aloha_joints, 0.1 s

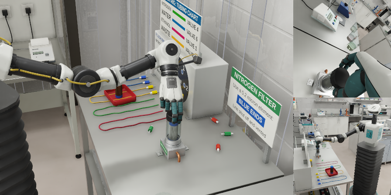R joints 55 25 44 -23 -113 103, 482 -556 164, 0 -1 -100, -68 -74 0, 57, tips 13 10 124, 24 81 125, 6 82 125, -10 42 56, -22 42 51. Torso joints 447. Base. Camera -371 -1217 865, 63 59 -51, 68 -73 0
[0.968, 0.430, 0.764, -0.403, -1.979, 1.806, 0.59, 0.013, 0.010, 0.124, 0.024, 0.081, 0.125, 0.006, 0.082, 0.125, -0.010, 0.042, 0.056, -0.022, 0.042, 0.051, 0.447, 0.000, 0.000, 0.000]

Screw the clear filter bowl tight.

[0.812, 0.456, 1.040, -0.365, -1.940, 1.544, 0.70, 0.015, 0.006, 0.124, 0.024, 0.087, 0.125, 0.006, 0.087, 0.125, -0.010, 0.041, 0.062, -0.022, 0.041, 0.054, 0.447, 0.000, 0.000, 0.000]
